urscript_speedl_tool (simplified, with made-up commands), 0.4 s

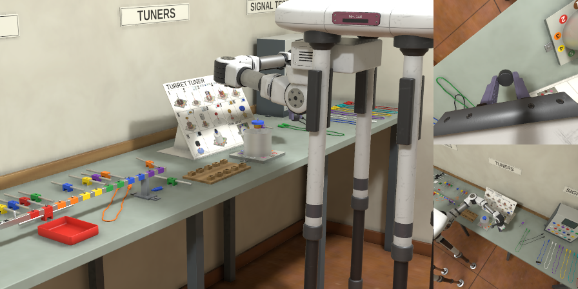R 301 541 2594, 0 100 1, -82 1 -57, 30. Base. Camera 659, 0 24 97, 100 1 0

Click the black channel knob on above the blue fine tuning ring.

speedl(in_tool([0.049, 0.234, -0.114, 0.00, 0.00, 0.00]), a=5)
rq_move(211)
set_base([0.000, 0.000, 0.000])
